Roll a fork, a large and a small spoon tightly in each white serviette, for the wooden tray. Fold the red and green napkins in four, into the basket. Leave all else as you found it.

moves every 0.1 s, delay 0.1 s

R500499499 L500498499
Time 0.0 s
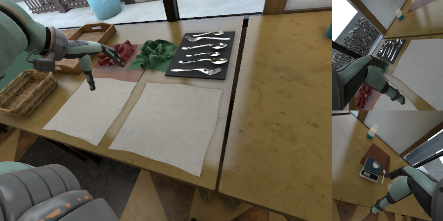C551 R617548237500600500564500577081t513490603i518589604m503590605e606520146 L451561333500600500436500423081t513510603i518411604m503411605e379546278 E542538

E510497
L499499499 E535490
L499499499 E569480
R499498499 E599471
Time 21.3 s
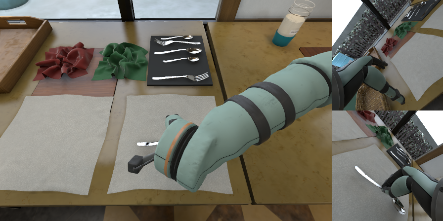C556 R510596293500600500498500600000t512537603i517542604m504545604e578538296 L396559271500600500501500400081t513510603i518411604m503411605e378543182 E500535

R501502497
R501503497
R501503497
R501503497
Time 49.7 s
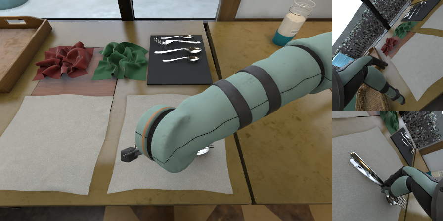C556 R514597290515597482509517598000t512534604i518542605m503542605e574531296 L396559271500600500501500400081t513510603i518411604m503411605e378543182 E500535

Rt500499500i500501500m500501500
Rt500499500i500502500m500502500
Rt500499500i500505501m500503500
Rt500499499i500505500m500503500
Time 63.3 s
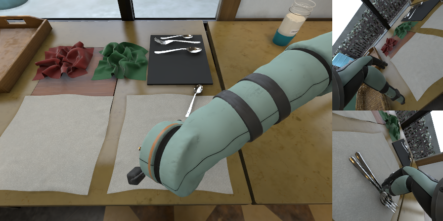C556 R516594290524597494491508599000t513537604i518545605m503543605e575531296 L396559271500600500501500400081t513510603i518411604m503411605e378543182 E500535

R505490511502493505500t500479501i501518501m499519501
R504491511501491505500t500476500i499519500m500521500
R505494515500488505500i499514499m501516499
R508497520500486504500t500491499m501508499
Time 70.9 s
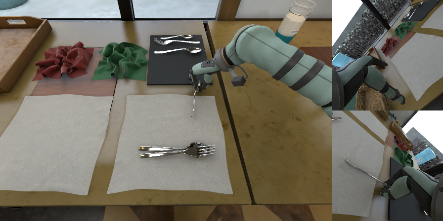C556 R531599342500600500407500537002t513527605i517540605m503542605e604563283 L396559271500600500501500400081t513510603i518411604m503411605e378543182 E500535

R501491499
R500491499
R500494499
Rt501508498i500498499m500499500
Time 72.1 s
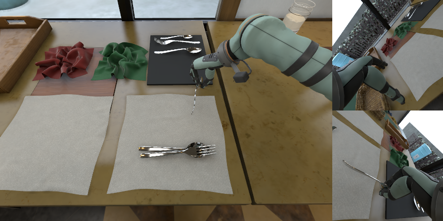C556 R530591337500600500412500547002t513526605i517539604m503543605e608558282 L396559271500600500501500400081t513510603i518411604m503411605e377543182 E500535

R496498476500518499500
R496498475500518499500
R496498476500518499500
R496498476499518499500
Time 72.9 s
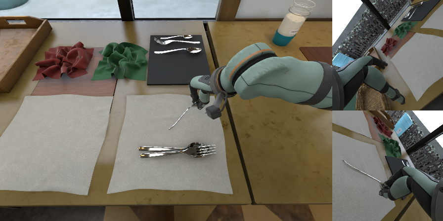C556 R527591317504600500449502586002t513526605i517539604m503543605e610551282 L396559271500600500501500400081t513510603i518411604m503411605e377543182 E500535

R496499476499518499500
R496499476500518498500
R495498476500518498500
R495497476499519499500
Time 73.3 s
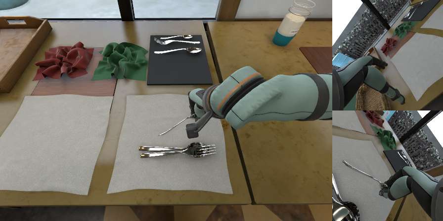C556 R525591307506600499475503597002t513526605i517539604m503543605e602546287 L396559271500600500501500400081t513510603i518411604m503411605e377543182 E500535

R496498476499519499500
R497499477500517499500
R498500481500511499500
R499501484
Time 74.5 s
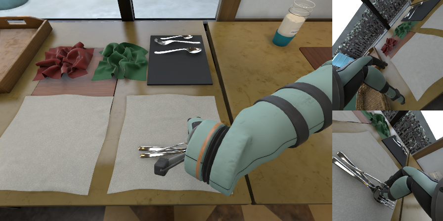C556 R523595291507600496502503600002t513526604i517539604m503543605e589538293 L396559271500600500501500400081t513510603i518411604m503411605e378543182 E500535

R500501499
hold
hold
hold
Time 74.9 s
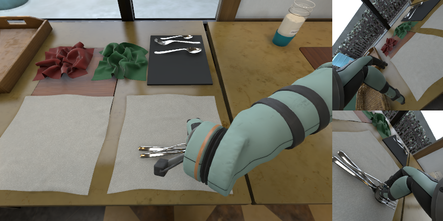C556 R523596291507600496502503600002t513526604i517539604m503543605e589538293 L396559271500600500501500400081t513510603i518411604m503411605e378543182 E500535

R501500498
R501501498
R501501498
hold
R501500499
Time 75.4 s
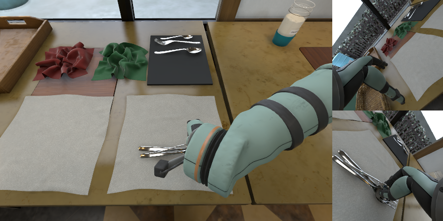C556 R523597291507600496502504600002t513527604i517539604m503543605e589539293 L396559271500600500501500400081t513510603i518411604m503411605e378543182 E500535

hold
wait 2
Rt501505499
Rt500499500m500499500
Ri500501500m500501500
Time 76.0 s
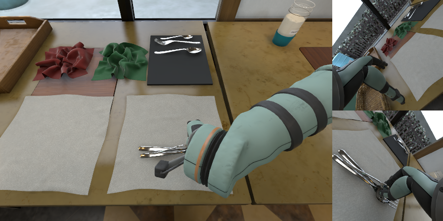C556 R523597291507600496502503600003t513525605i517539604m503542605e589539293 L396559271500600500501500400081t513510603i518411604m503411605e378543182 E500535

Rt500499500i500502501m500502500
Rt500499499i500504501m500504500
Rt500498499i500505501m500504500
Rt500493500i500514502m500512501
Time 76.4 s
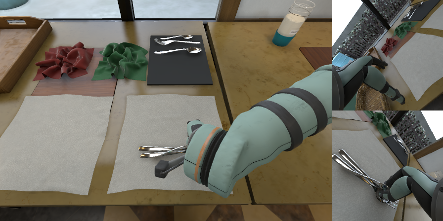C556 R523597291507600496502503600007t513523604i517540605m503546605e589539293 L396559271500600500501500400081t513510603i518411604m503411605e378543182 E500535

Rt500488500i500522501m500513500
Ri500521501m500514500
Ri501515499m500510500
Ri501507499
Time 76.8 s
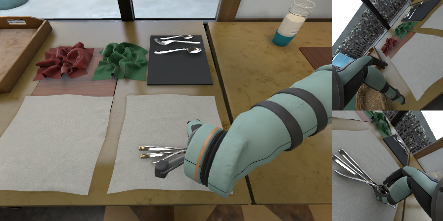C556 R523597291507600496502503600036t513512604i517561606m503561605e589539293 L396559271500600500501500400081t513510603i518411604m503411605e378543182 E500535

hold
Rt500502500i500501499
Rt500503500
hold
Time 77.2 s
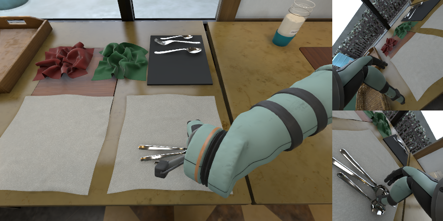C556 R523597291507600496502503600038t513513604i518563605m503563605e589539293 L396559271500600500501500400081t513510603i518411604m503411605e378543182 E500535

hold
hold
R500495499e499492499 L501495498
R500488498501500500500e497473496 L501488498501500500500e500485497
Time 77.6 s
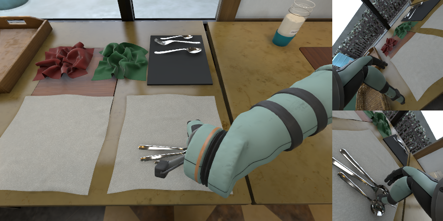C556 R523597291507600496502503600037t513514604i518564605m503563605e588538293 L396559271500600500501500400081t513510603i518411604m503411605e378543182 E500535

R501480498e497459491 L501480497e499472495
R501474498501500500500e498455487 L501474496e498467496
R501472498e499458487 L501472497e497468499
R501478499e501469489 L501478499e497473500
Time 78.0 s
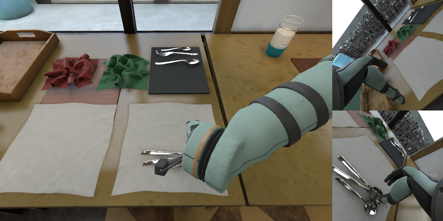C553 R523597297507600498502502600037t513514604i518564605m503563605e587529295 L396559277500600501501501400081t513510603i518411604m503411605e377541186 E500535

R501482500e501477490 L501482501e497477500
R501482500e501478491 L501481501e497478500
R501483499e501479491 L501482499e497480500
R501482498e500478491 L501481499e497478500
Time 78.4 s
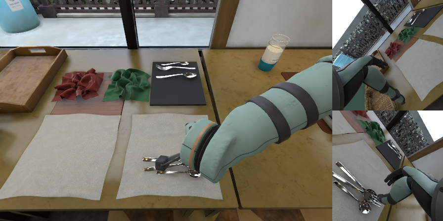C550 R523600303507600498502502600037t513514604i518564605m503563605e587529297 L396563283500600501501501400081t513510603i518411604m503411605e376542192 E500535

R500481499e500478491 L501481499e497477501
R501484500e500480492 L501483500e497477501
R501488500499500500500e500483493 L501487501e497478502
R501495500e500491496 L501494501499500500500e498489503
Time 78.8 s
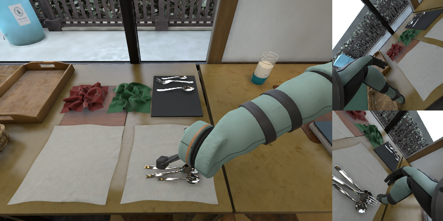C547 R523606310507600497502503600037t513514604i518564605m503563605e587532300 L396568290500600500501500400081t513510603i518411604m503411605e375545199 E500535

hold
hold
L501497500
hold
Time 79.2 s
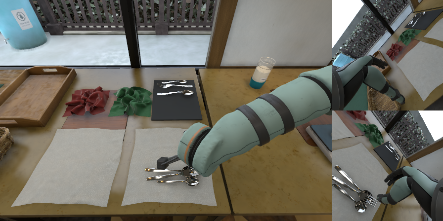C546 R523607310507600497502503600037t513514604i518564605m503563605e587532300 L396569291500600499501499400081t513510603i518411604m503411605e375545200 E500535

hold
R500499497
R498502495499498501500e503510501
R496505492498495501500e508523502
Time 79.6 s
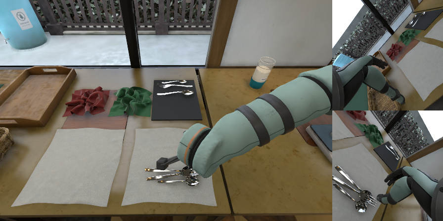C546 R522608310507600496500504600037t513514604i518564605m503563605e587534301 L396569291500600500501500400081t513510603i518411604m503411605e375545200 E500535

R495508488498493502500e509534501
R494510485499493503500e510546499
R495509484499493504500e514554495
R498508485499493504500e517560489
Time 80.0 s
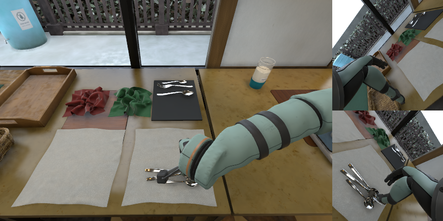C546 R519612304504600494490506599037t513514604i518564605m503563605e592553300 L396569291500600500501500400081t513510603i518411604m503411605e375545200 E500535

R502507489501495505500e518563481
R508506492502499505500e518563474
R515505495503502503500e518560468
R521505497503504501500e516554463
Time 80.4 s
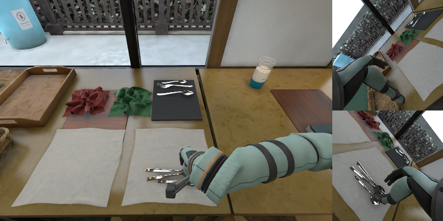C546 R522615301498600496487504599037t513514604i518564605m503563605e600579290 L396569291500600500501500400081t513510603i518411604m503411605e375545200 E500535

R525505498503506500500e515546462
R526506499503507499500e512537464
R524505499502506498500e509528470
R518503499501504498500e505518478
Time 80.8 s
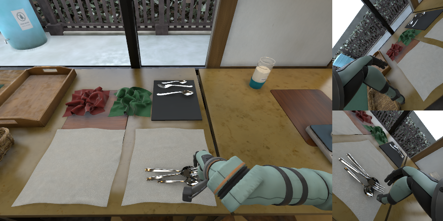C546 R533618301499600499496501600037t513514604i518564605m503563605e606596274 L396569291500600500501500400081t513510603i518411604m503411605e374545200 E500535

R511501499501503498500e502510488
hold
hold
hold
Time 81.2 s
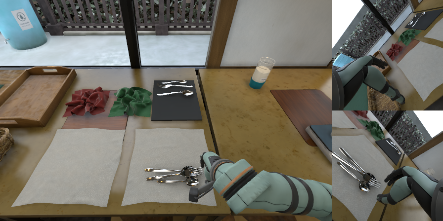C546 R535619301500600500498500600037t513514604i518564605m503563605e606598271 L396569291500600500501500400081t513510603i518411604m503411605e374545200 E500535

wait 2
L501500499500499500500
L501504498499498499500e499505501
L501509498499497498500e499511502
L501514499498495496500e499513504
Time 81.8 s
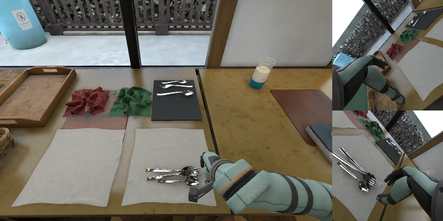C546 R535619301500600500498500600037t513514604i518564605m503563605e606599271 L396571291502600499503499400081t513510603i518411604m503411605e374548200 E500535

R501499499 L502519500496494495500e498516506
L505524500496493494500e499521509
L509529501495492493500e498525510
L514533503494492493500e500528515
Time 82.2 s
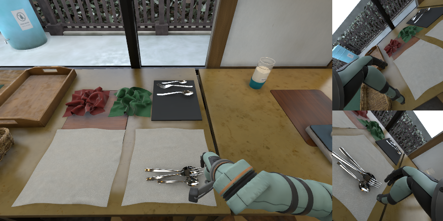C546 R535618301500600500498500600037t513514604i518564605m503563605e606599272 L397581291510599494513492401081t513510603i518411604m503411605e374556203 E500535

L520535505494493493500e500530517
L527536507494494492500e502532522
L534536509493495492500e504535530
L542534511493496493500e506534535
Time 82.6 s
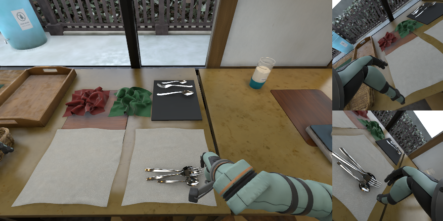C546 R535619301500600500498500600037t513514604i518564605m503563605e606599271 L407598294523596486521481404081t513510603i518411604m503411605e374571213 E500535

L549533511494498495500e509533539
L555528511495500497500e511529543
L559523510496501498500e514525548
L560518508497503500500e517521550
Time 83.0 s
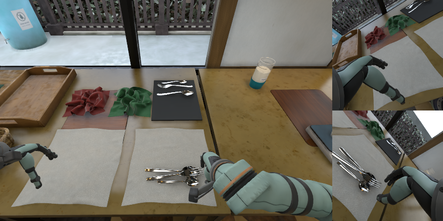C546 R535619301500600500498500600037t513514604i518564605m503563605e606599271 L429612299529593478522470407081t513510603i518411604m503410605e379583232 E500535

L561514505499505502500e520516552
L559509502502505503500e521509551
L555506499504506504500e522503550
L549503497505507506500e524497548
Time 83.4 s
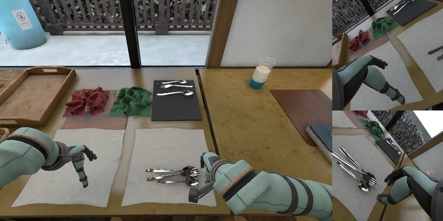C546 R535619301500600500498500600037t513514604i518564605m503563605e606599271 L455618302524594476517471406081t513510603i518411604m503410605e387587255 E500535

L542501496506506507500e524492545
L536500494508506507500e523489540
L529499494509506506500e521487535
L523498495508506506500e519485531
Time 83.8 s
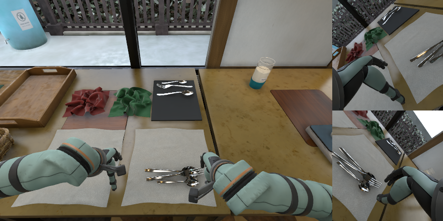C546 R535619301500600500498500600037t513514604i518564605m503563605e606599271 L472619301511598484510483402081t513510603i518411604m503411605e397583273 E500535

L517498495508505505500e518484526
L512498496508504504500e515485520
L509498496506504504500e513487516
L506498497505503503500e510489512
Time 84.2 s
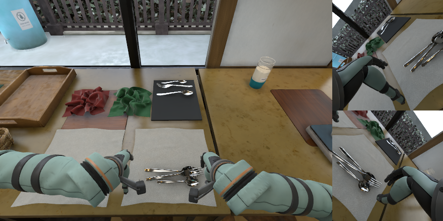C546 R535619301500600500498500600037t513514604i518564605m503563605e606599271 L479619300503600496504496400081t513510603i518411604m503411605e404576283 E500535

L504498498503502502500e506493508
Le503497504
L500498499500500500500
hold
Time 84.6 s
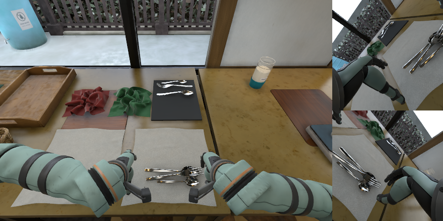C546 R535619301500600500498500600037t513514604i518564605m503563605e606599271 L480619299500600500502500400081t513510603i518411604m503411605e406574285 E500535

hold
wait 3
L500497499
hold
hold
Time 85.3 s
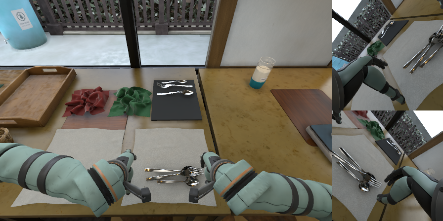C546 R535618301500600500498500600037t513514604i518564605m503563605e606599271 L480618299500600500502500400081t513510603i518411604m503411605e406574285 E500535

hold
E500506
E500524
E500548
E500563
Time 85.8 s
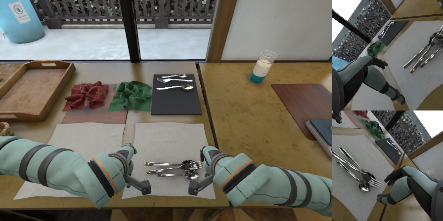C551 R535617302500600500498500600037t513514604i518564605m503563605e606597272 L480617301500600500502500400081t513510603i518411604m503411605e406572286 E500540

E500556
hold
hold
hold
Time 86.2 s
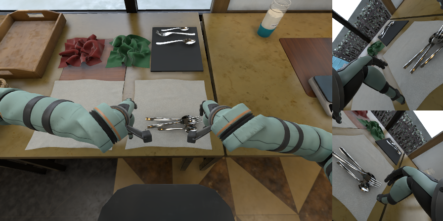C562 R535614305500600500498500600037t513514604i518564605m503563605e606594275 L480614304500600500502500400081t513510603i518411604m503411605e406569289 E500551

hold
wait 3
R500502495i500499500 L501502495t500495501i500505501m500505500
R501506492t500504500i500497500m500498500 L502506492t500490501i500510501m500511500
R502507491t500502500i500498500 L502507492t500489501i500512501m500512500
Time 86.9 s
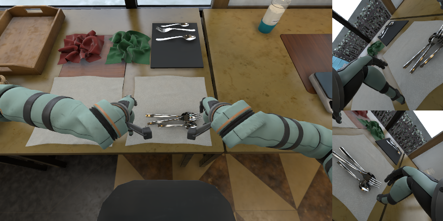C562 R535615303500600500498500600036t513514604i518563605m503563605e606595273 L480615303500600500502500400081t513508604i518414605m503413605e407570289 E500552

R502506491t500502500m500499500 L501507492t500488500i500512500m500512500
R501507492500499501500t500506499i500496499m500498499e497518479 L501507492t500489500i500511500m500512500
R501507492t500500501i500499500m500499500e488533464 L502507492t500489500i500511500m500512500
R501507491t500504500i500497500m500498500e479539454 L502507491t500487500i500511500m500512500
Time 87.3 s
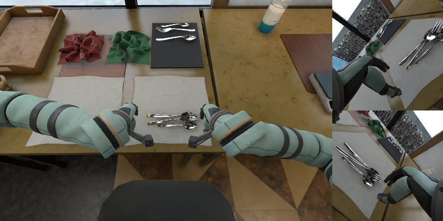C563 R536618300499600500497500600029t513519604i518560605m503561605e605603264 L481618300500600500502500400052t513493605i518429606m504429605e408574288 E500552

R502507491t500498500i500502500m500501500e476535453 L501507492t500495500i500502500m500501500
R502507493501501499500t500499500i500501500m500500501e486519468 L501507493t501484497i500509498m500504499
R501507495m500501500 L500507495t500499500i500503500m500504500
R500506495 L500506496t500499500i500503500m500502500
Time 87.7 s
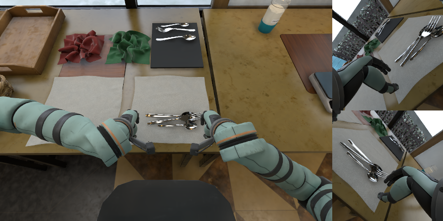C562 R537622298500600500498500600030t513518604i518560605m503561605e600612250 L481622297500600500502500400031t513480604i518439605m504436605e408577287 E500552

R501507495 L500506496t501488497i500510498m500506499
R500506495 L500506496t500501500i501500500m500501500
R500506495m500499500 L500506496i500498500
R500506495 L500506495
